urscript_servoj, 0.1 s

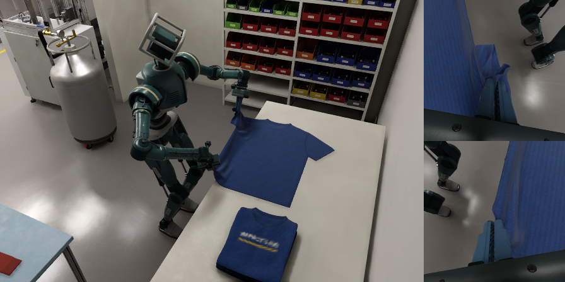R joints 78 63 -102 105 107 -50 90, 415 -199 879, 0 53 -85, 86 44 27, 3. L joints 11 57 -6 118 89 -94 93, 368 265 955, 3 -50 -86, -86 43 -28, 4. Torso joints 428. Base. Camera 1021 -1417 2156, -35 70 -63, 90 43 -3
servoj([1.3548, 1.0909, -1.7805, 1.8376, 1.8645, -0.8670, 1.5662]) # right
rq_move(247) # right
servoj([0.1954, 0.9864, -0.0973, 2.0566, 1.5471, -1.6335, 1.6217]) # left
rq_move(246) # left
set_torso([0.428])
set_base([0.000, 0.000, 0.0000])

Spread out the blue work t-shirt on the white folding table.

servoj([1.3318, 1.0919, -1.7602, 1.7972, 1.9404, -0.8587, 1.5981]) # right
rq_move(251) # right
servoj([0.2410, 0.9510, -0.1143, 1.9850, 1.5647, -1.6284, 1.7002]) # left
rq_move(250) # left
